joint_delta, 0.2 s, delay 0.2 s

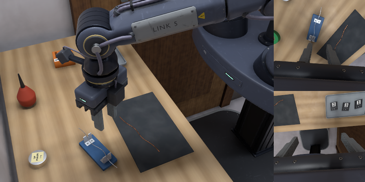R joints -21 21 3 95 -20 73 31, 430 -114 234, 0 0 -100, 0 -100 0, 110. L joints -4 52 10 59 -28 75 -39, 613 152 130, 0 -1 -100, -85 -53 1, 35. Torso joints 485. Camera 728 575 631, -30 -66 -69, -91 41 1

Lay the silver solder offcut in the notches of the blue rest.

done
